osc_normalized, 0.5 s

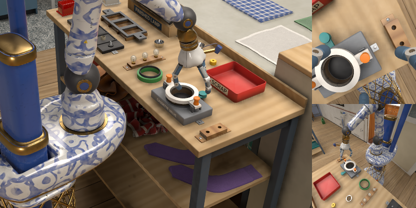R 408 -172 151, 23 -12 -97, -91 -39 -17, 106, tips 0 -64 147, 52 30 147, -52 30 147. Base. Camera -722 -1158 1099, 57 59 -57, 74 -67 5

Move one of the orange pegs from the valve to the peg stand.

[0.040, -0.023, -0.186, 0.149, 0.323, 0.000, 0.01, 0.000, 0.081, 0.000, -0.091, -0.053, 0.000, 0.091, -0.053, 0.000, 0.000, 0.000, 0.000]
